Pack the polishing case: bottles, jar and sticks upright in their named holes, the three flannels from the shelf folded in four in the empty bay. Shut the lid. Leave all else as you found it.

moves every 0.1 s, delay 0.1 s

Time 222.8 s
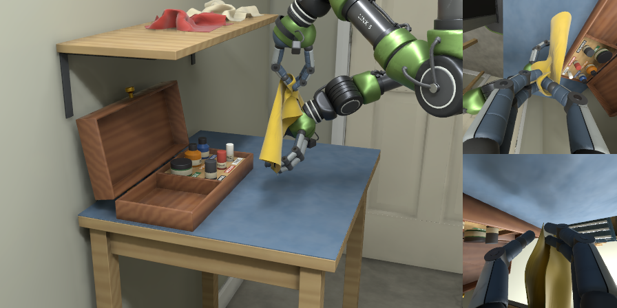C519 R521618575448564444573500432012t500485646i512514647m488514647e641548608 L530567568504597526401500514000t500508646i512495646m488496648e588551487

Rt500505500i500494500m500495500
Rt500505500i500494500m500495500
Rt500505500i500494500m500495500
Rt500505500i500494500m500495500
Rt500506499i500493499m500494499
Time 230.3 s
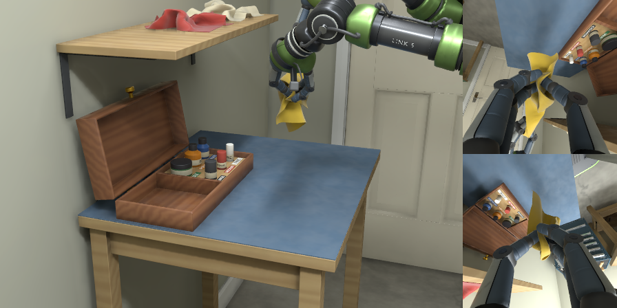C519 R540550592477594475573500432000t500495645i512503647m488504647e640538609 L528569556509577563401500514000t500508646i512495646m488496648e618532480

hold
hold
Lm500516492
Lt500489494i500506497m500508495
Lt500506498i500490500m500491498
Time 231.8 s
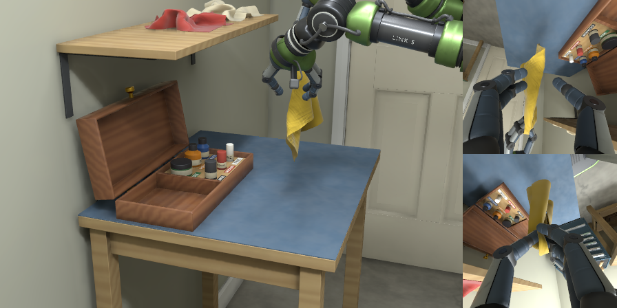C519 R540549592477594475573500432000t500495645i512503647m488504647e640538609 L528569556509577563401500514040t500529645i512472646m488472646e618532480

R493496503501500499500 L495498490501500499500
R489493505 L491497484
R486491505502500499500 L489497480502500499500
R485491506 L488497479502500500500
R486491505502500499500 L489497480502500500500
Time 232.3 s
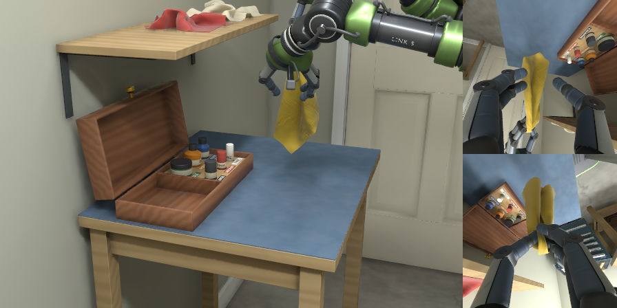C519 R536547594478594476573500432000t500495645i512503647m488504647e633540606 L525568550510576564401501514040t500530645i512472646m488472646e620533488

R489493504 L491497484502500500500
R492495503501500499500 L493498487
R495497502 L496499492
R498498501 L499499496
hold
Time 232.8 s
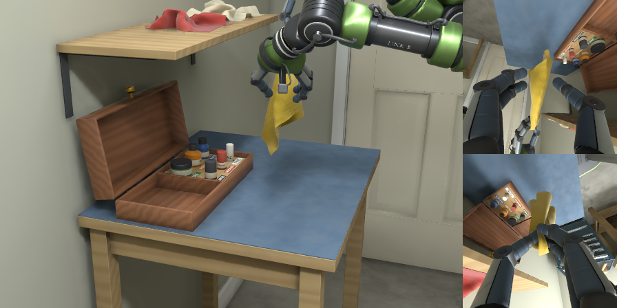C519 R532545595479595477573500432000t500495645i512503647m488504647e626541605 L522568544510574566401500514040t500530645i512472646m488472646e619533494

hold
hold
hold
hold
hold
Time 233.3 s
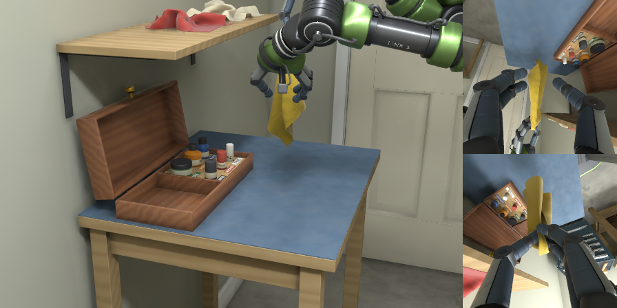C519 R532545595479595477573500432000t500495645i512503647m488504647e626541605 L522567544510575566401500514040t500530645i512472646m488472646e619533494

hold
hold
hold
hold
hold
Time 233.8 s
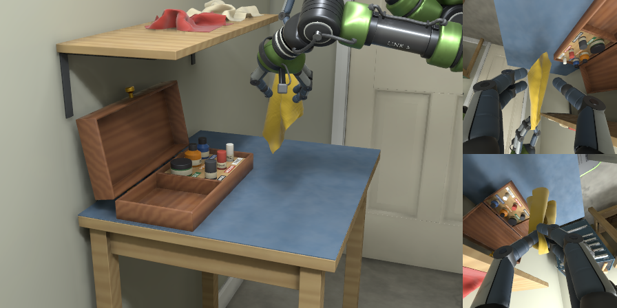C519 R532545595479595477573500432000t500495645i512503647m488504647e626541605 L522567544510575566401500514040t500530645i512472646m488472646e619533494

hold
hold
hold
hold
hold
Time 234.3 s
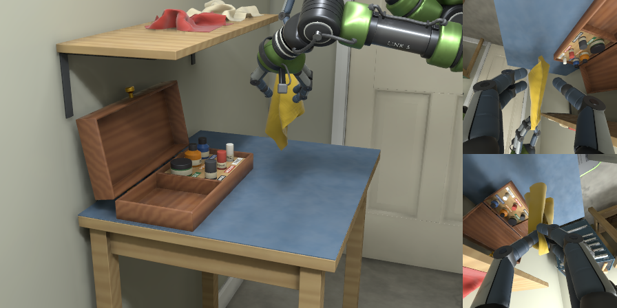C519 R532545595479595477573500432000t500495645i512503647m488504647e626541605 L522567544510575566401500514040t500530645i512472646m488472646e619533494

hold
hold
hold
hold
hold
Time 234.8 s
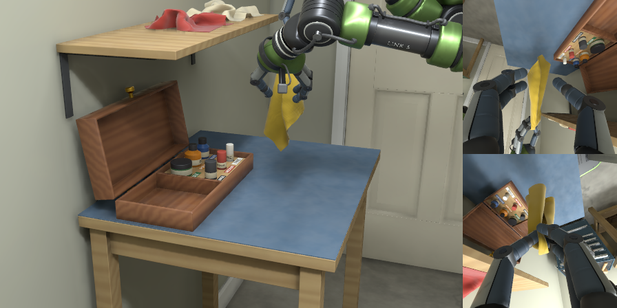C519 R532545595479595477573500432000t500495645i512503647m488504647e626541605 L522567544510575566401500514040t500530645i512472646m488472646e619533494

hold
hold
hold
hold
hold
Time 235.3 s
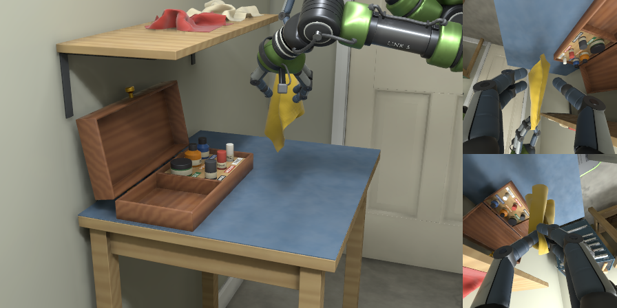C519 R532545595479595477573500432000t500495645i512503647m488504647e626541605 L522567544510575566401500514040t500530645i512472646m488472646e619533494

hold
hold
hold
hold
hold
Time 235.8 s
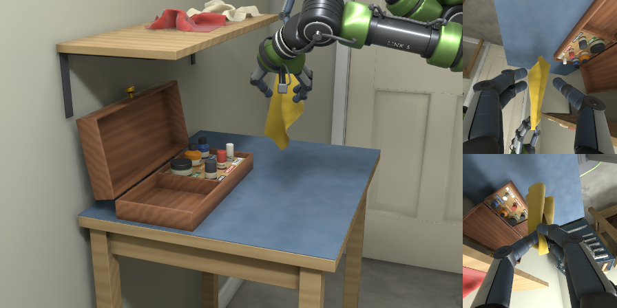C519 R532545595479595477573500432000t500495645i512503647m488504647e626541605 L522567544510575566401500514040t500530645i512472646m488472646e619533494

hold
hold
hold
hold
hold
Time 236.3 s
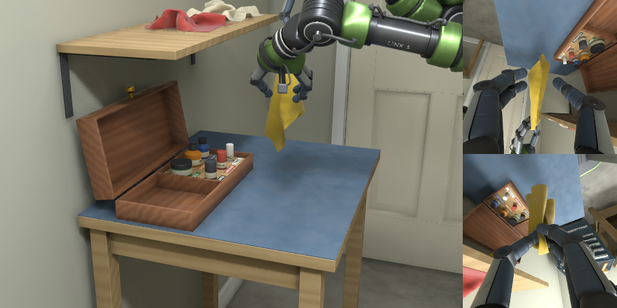C519 R532545595479595477573500432000t500495645i512503647m488504647e626541605 L522567544510575566401500514040t500530645i512472646m488472646e619533494

hold
hold
hold
L501505506501502500500t500496500i500505500m500504500
L501511513501505500500
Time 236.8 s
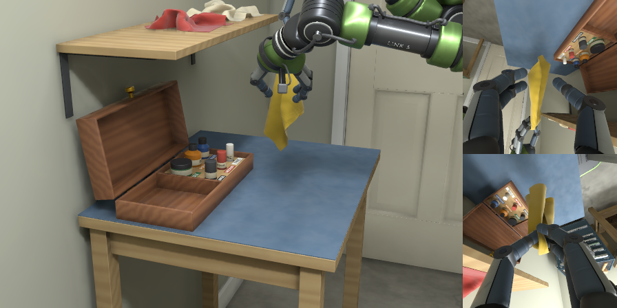C519 R532545595479595477573500432000t500495645i512503647m488504647e626541605 L522568544510575566401500514040t500529645i512472646m488472646e619533494

L501517521501507499500t500495500m500504500
L501514520500507499500
L501509513
Lt500495499i500504499m500504499
Lt500500501i500500501m500501500
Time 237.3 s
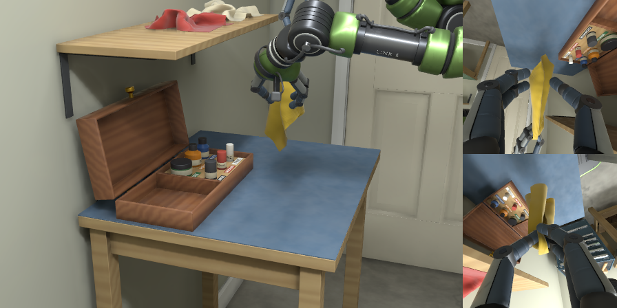C519 R531545595479595477573500432000t500495645i512503647m488504647e626541605 L522573551516574565403501522030t500524645i512477646m488477646e614535491

Lt500501500
Li500499501m500499501
Lt500501500
hold
hold
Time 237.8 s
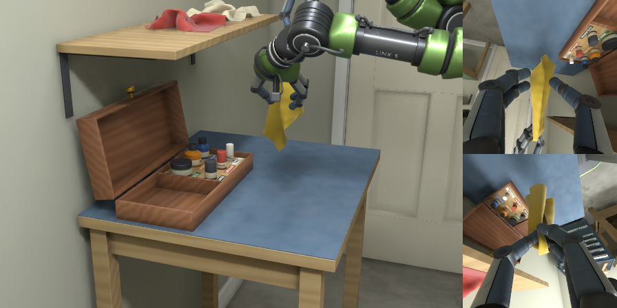C519 R532545595479595477573500432000t500495645i512503647m488504647e626541605 L522573551516574565403501522030t500524645i512477647m488477647e614535491

hold
hold
hold
hold
hold
